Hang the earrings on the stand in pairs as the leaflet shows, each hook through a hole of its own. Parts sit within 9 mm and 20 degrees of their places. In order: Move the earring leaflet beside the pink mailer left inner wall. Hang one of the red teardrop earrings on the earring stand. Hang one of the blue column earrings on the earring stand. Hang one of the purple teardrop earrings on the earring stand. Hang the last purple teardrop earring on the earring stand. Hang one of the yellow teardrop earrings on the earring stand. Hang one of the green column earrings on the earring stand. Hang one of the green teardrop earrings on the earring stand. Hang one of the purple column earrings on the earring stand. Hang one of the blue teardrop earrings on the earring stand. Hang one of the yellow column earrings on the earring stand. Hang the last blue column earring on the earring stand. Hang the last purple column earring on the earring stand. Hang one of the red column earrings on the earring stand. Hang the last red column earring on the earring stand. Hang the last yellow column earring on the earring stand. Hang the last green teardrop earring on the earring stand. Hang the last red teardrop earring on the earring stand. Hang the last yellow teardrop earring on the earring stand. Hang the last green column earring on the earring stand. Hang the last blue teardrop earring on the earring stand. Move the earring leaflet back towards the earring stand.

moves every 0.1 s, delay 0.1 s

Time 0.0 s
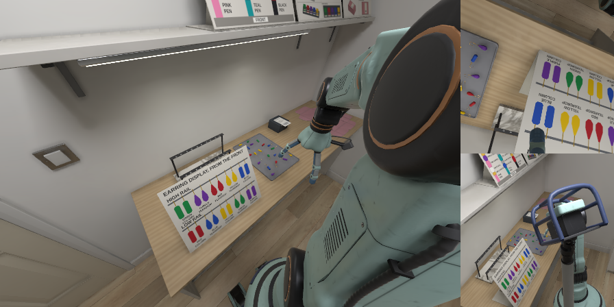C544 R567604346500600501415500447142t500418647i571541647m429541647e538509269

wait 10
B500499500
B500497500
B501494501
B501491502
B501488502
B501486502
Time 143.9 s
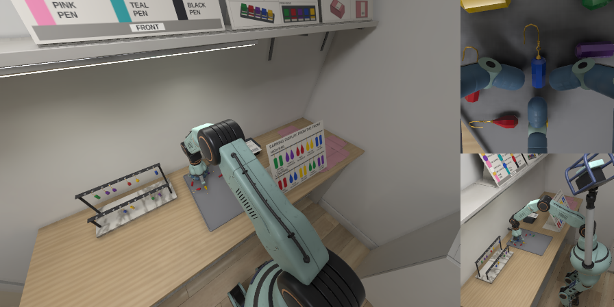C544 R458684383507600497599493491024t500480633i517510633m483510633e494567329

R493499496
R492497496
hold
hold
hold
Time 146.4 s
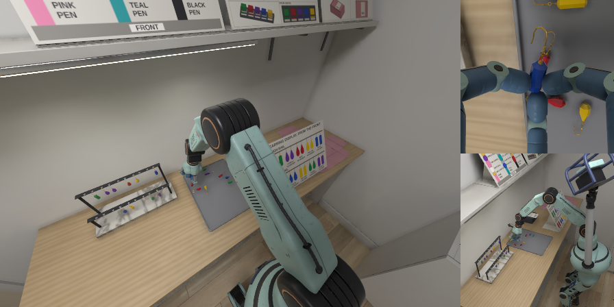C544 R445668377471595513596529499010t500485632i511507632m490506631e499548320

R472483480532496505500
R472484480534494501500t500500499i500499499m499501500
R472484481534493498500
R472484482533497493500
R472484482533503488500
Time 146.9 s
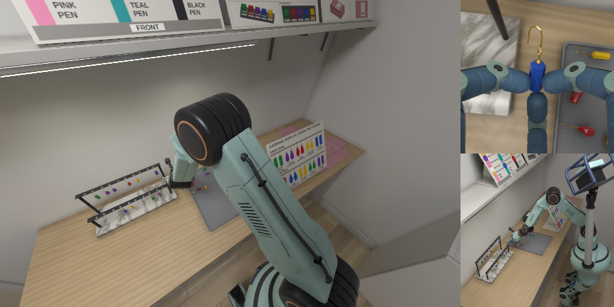C544 R430658367463570561593525528011t500485632i512507632m489506632e492539305

R472485483530509484500t500502500i498498499m501499500
R471485483528514482500t500502499m502499499
R469485485522518483500
R468485489516520487500i497498498
R471490497510517494500t500501499i498498498
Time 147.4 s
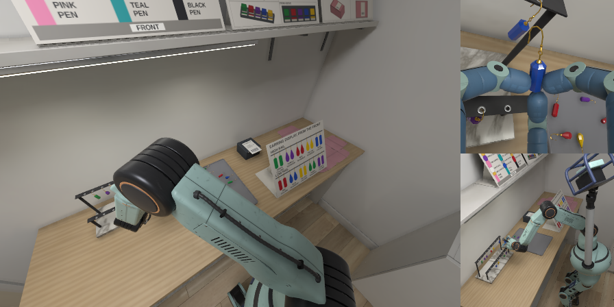C544 R415648359498540592599485508010t500485632i511507633m490506631e471552290

R477495506506513499500t500501500i499498499m499500501
R485499512504508502500
R492503513502504503500
R497502508i499499500
Rm499501500
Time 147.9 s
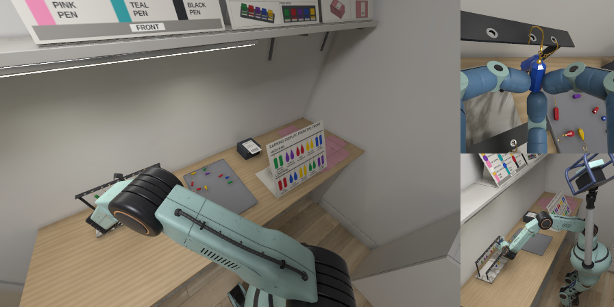C544 R407647363516532593598484489010t500485633i511507633m490506632e461569288

Ri500499499
hold
R500500501t500500499i500499499
R501500503
R503500506
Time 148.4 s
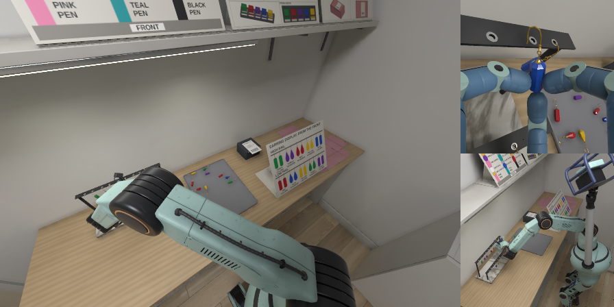C544 R407647363516532593598484489011t500485632i512507632m489507632e461569288

R503501506t500501500i498499499m501499500
R502502504i497498498m502499499
R501503503t500502499
Ri498498499
R500501501t500502499
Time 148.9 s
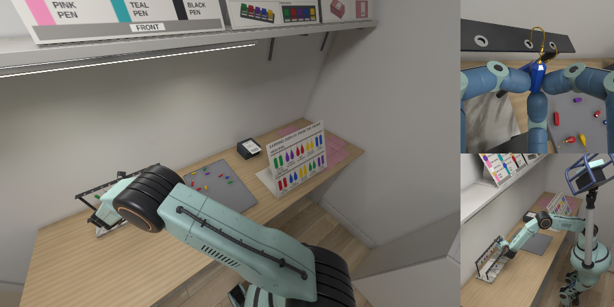C544 R408648366516532593598484489010t500485632i511507632m490506631e461570290

Rt500501500i499498500m500500501
Rm499500501
hold
Ri500499499
R501502499
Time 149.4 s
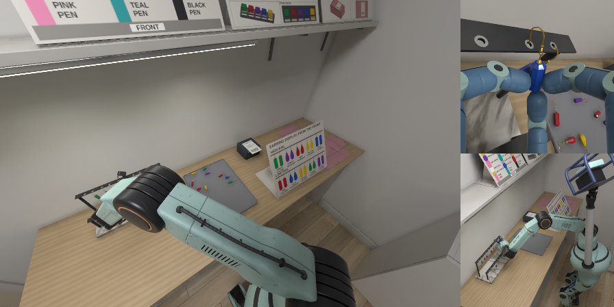C544 R408648366516532593598484489010t500485633i511507633m490506632e461570290

R502505499m499501500
R502505498
R502504498
R501503498
hold
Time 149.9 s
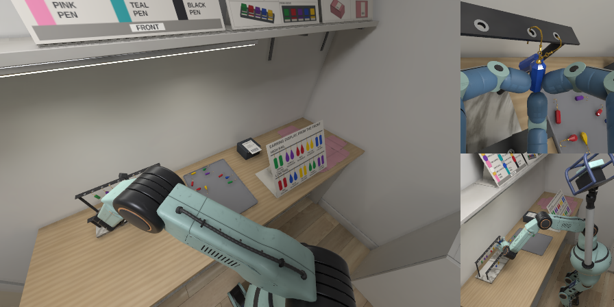C544 R409650365515532594598484489011t500485633i511507633m489507632e461570290

hold
hold
Rt500500499
Rt500500499i499500500
Rt500498500i502501500m498501500
Rt500496500i504502500m496502500
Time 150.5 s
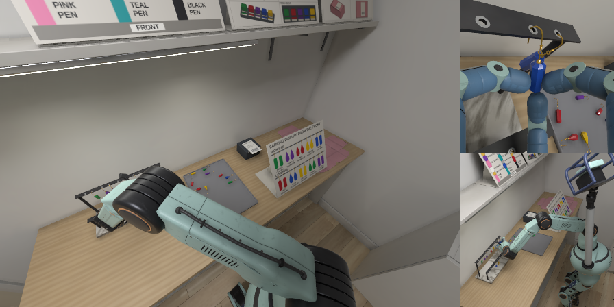C544 R409650365516532593598484489011t500485632i511507633m489507632e461571290

Rt500494500i506503500m495503500
Rt500496500
hold
hold
R503498494500498498500m499501501
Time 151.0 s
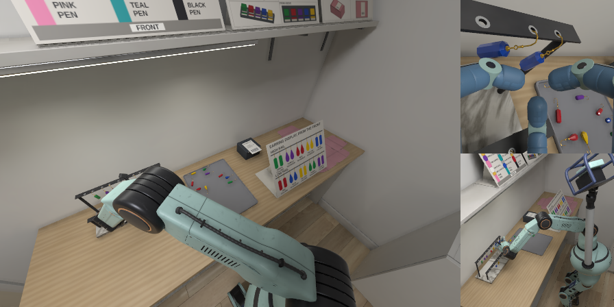C544 R409650365516532593598484489023t500480632i517510633m484509632e461571290

R507496484499494493500
R513496480497487485500
R520498487497479475500
R524501496497474470500
R524503501496473468500
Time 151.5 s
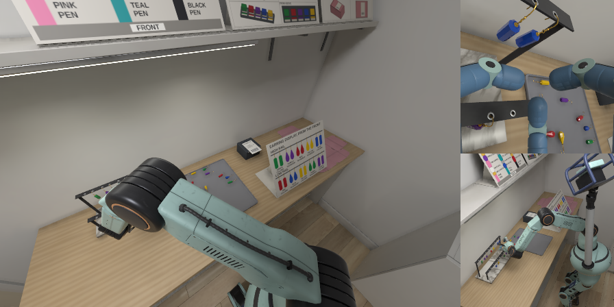C544 R414649359504532595592463509024t500479632i517510633m483510633e465560288

R522503504497473468500
R521503506498473469500
R520503507498472469500
R518504508499472469500
R517504508501471469500
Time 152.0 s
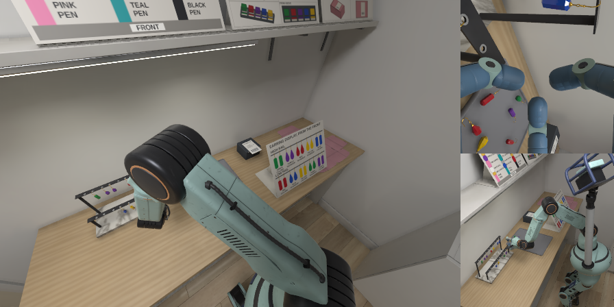C544 R425651360478543588540422548024t500479632i517510633m483510633e477546293

R516503508502471470500
R515503509503471471500
R514504509504471471500
R514504509505470471500
R513503510506469472500
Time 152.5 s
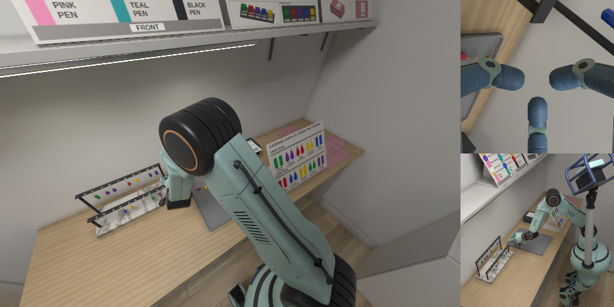C544 R433653365462557573464418545024t500479632i517510633m483510633e489538300

R512503510507469473500
R511503509508469473500
R512503510508468473500
R514504512506469473500
R518507517498476476500
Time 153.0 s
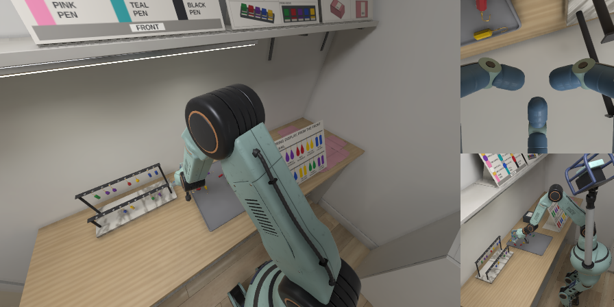C544 R439655369457570557414450496024t500479632i517510633m483510633e498535305

R524510525485488480500
R528512529481491482500
R526512527484483481500
R519511520491474482500
R514508515498466483500
